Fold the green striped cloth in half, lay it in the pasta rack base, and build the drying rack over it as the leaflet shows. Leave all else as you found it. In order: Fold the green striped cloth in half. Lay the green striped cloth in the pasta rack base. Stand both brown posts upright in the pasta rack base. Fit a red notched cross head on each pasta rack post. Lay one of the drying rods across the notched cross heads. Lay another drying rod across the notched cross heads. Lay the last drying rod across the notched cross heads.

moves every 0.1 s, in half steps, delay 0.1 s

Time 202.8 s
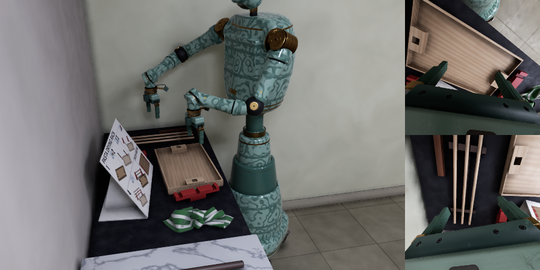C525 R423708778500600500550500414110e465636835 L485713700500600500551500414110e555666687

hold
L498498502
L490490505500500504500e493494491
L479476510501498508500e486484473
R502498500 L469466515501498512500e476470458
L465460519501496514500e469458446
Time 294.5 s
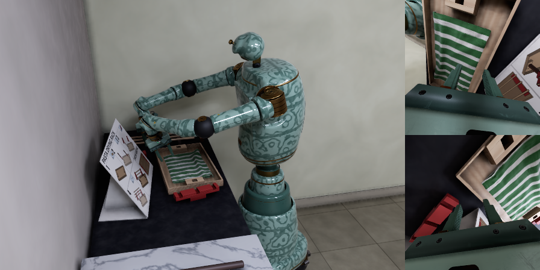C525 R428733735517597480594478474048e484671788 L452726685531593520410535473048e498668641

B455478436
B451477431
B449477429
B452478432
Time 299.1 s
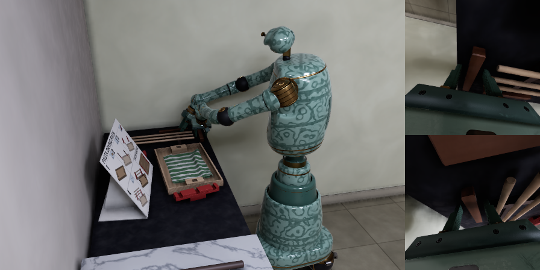C525 R457751819446583490519501402048e556685836 L489751795494590544401500485046e524686707

R500500500500500500463 L500502502500500500469
hold
hold
hold
hold
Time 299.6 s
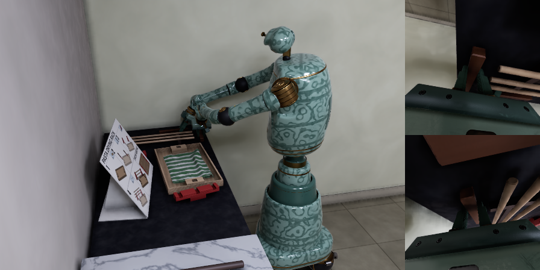C525 R457751819446583490519500402022e555685834 L489751796493590544401500486022e525686708

hold
R502488500 L502490498
R504472502 L502474496
R510446503e509474537 L501446492e476474474
R514428501502500502500 L503426486500502502500
R514424499506492501500 L498422478497504506500
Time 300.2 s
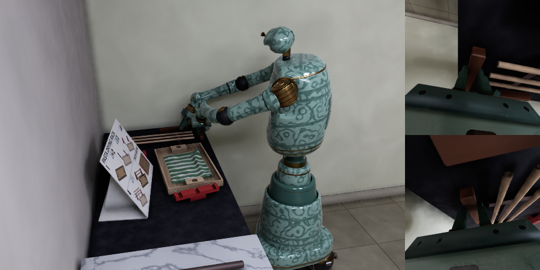C525 R458744819446583490519501402022e557681841 L489744794493590544401499485022e520682704

R512432495512484503500 L493430468493508511500
R509446491518474504500 L484444455488516519500
R507460487527466508500 L479456444484522525500
R507470485531460507500 L477464438480524528500
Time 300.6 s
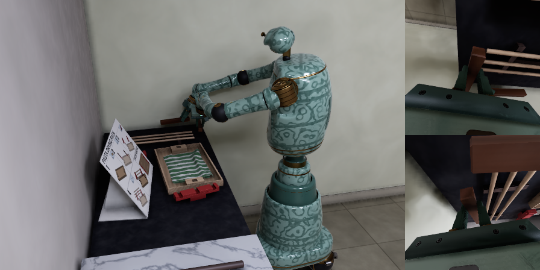C525 R460732818445583491529509405022e558677845 L488732788488591540401491492022e516677698

R505472486533460507500 L475468438476524528500
R505472486533460507500 L475468438476524528500
R505474486533460507500 L475468438474524528500
R505472484533460507500 L475468436474524526500
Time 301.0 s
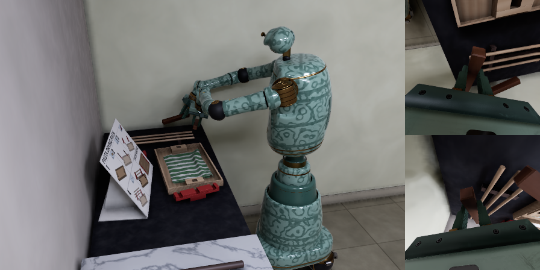C525 R461726815443582494554532422022e558674847 L482725776475592529405471512022e513670689

R507472483535460507500 L475468438472524524500
R507472483535460507500 L475466438472524522500
R505472484533460505500 L477466438470524523500
R505472486535460505500e494476502 L477468436470524521500
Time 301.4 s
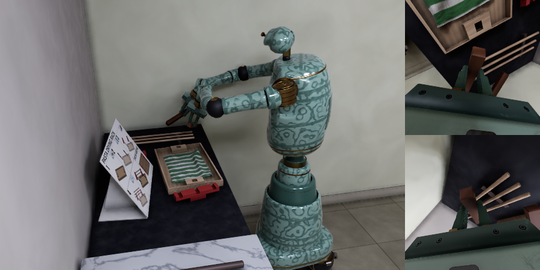C525 R462721812440580497571551451022e558671848 L477718763462591517416459535022e511664682

R505472486535462505500e494474502 L475468438468524521500
R505474486533464505500 L477468440469522519500
R505476486530466503500 L479470446471518516500
R505482490522474502500 L485476459479512512500
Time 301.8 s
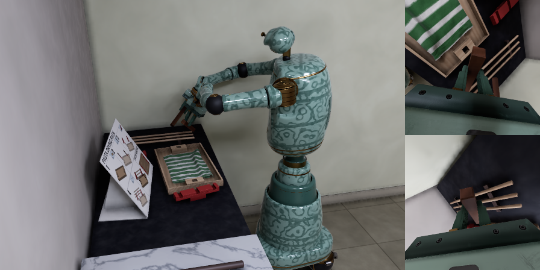C525 R463715809438578501578562491022e557665848 L471711748449586503433458561022e510657674

R503488494514484501500 L490484475487508507500
R502494498 L495492488492504505500
R502496498502498502500
hold
